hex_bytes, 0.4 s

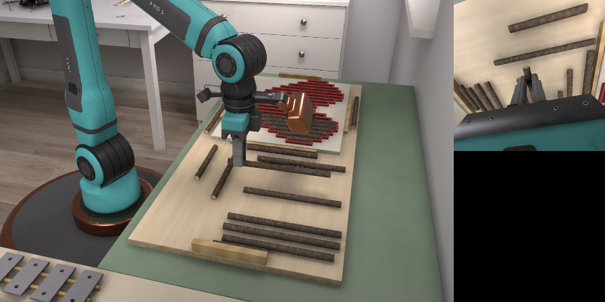R 15 526 822, -1 100 -4, 28 4 96, 12. Camera 603, -1 52 85, 100 2 0

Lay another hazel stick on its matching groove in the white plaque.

871CAC7CD8B67FB7FEFFF
